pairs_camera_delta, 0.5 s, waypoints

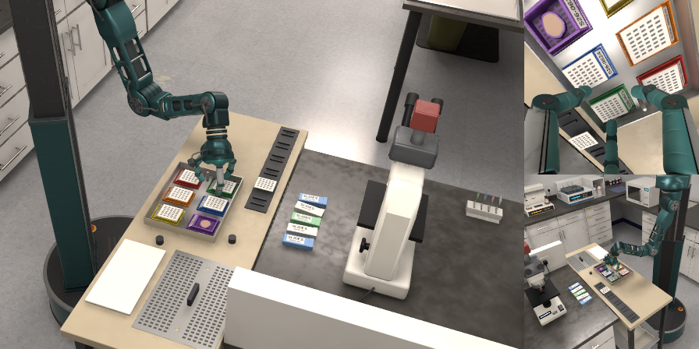R -138 19 1748, -9 75 66, -24 -66 71, 67, tips 0 -42 153, 36 21 153, -36 21 153. Base. Camera 2136, 8 -74 -66

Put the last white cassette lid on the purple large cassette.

position x=+152 y=-21 z=+42 rotation rx=+0.4 ry=+0.3 rz=-0.3 grip=+1 thumb thumb_x=+0 thumb_y=+0 thumb_z=+0 index index_x=+1 index_y=+0 index_z=+0 middle middle_x=+0 middle_y=+0 middle_z=+0 | base forward=+0 left=+0 turn_left=+0.0
